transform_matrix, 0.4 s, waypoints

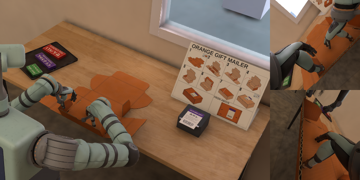R 505 -17 13, 2 2 -100, 57 82 3, 81, tips 14 -9 103, 18 88 105, 4 90 105. L 465 81 102, 5 0 -100, -99 9 -5, 47, tips 13 -9 104, 18 -70 105, 4 -67 105. Base. Camera -512 -821 1323, 66 38 -65, 54 -84 6
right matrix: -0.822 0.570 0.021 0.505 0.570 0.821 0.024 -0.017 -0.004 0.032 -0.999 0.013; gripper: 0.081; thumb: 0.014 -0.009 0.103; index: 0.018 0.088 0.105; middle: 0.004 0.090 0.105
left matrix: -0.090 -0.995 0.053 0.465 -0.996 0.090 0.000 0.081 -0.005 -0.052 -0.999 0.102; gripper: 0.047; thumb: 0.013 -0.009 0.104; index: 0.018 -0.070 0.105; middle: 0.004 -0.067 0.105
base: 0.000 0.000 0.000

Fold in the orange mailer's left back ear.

right matrix: -0.821 0.570 0.010 0.504 0.571 0.821 0.018 -0.017 0.002 0.021 -1.000 0.003; gripper: 0.071; thumb: 0.014 -0.005 0.104; index: 0.018 0.089 0.105; middle: 0.003 0.085 0.108
left matrix: -0.090 -0.995 0.051 0.466 -0.996 0.090 -0.002 0.081 -0.003 -0.051 -0.999 0.101; gripper: 0.044; thumb: 0.013 -0.010 0.105; index: 0.018 -0.068 0.105; middle: 0.003 -0.068 0.105
base: -0.001 0.000 0.000
